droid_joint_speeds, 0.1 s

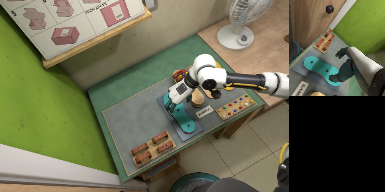R joints -2 67 123 87 -68 -35, 387 -318 164, 5 -2 -100, 47 89 0, 72, tips 15 3 124, 24 90 126, 6 90 126, -10 40 66, -21 39 60. Torso joints 451. Base. Camera 214 -26 896, 40 -29 -87, -80 -58 -17

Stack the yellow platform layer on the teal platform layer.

[-0.06, 0.10, -0.07, 0.11, 0.11, -0.09, 0.25, 0.000, 0.000, 0.000, 0.000, 0.000, 0.000, 0.000, 0.000, 0.000, 0.000, 0.000, 0.000, 0.000, 0.000, 0.000, 0.000, 0.000, -0.083, -0.11]
